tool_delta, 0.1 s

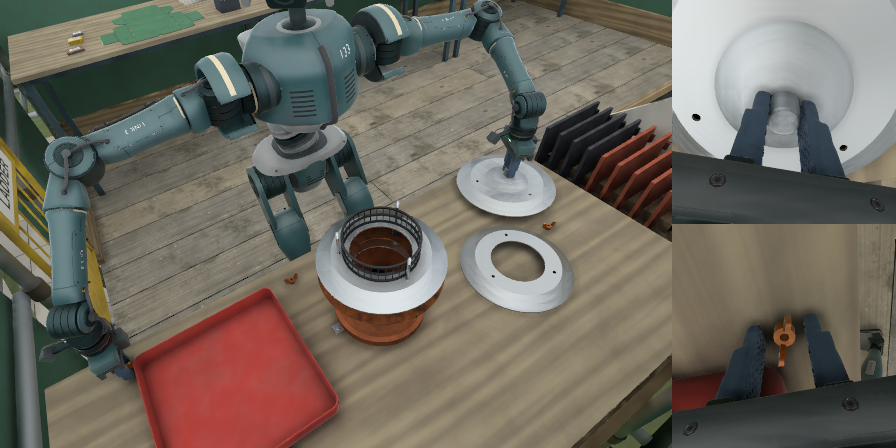R -523 816 356, 0 100 0, -54 0 84, 32. L 454 760 888, 0 100 -1, -5 1 100, 23. Base. Camera 829, -5 73 68, 100 7 0

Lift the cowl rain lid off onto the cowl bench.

R501500500 L500500518500500500478
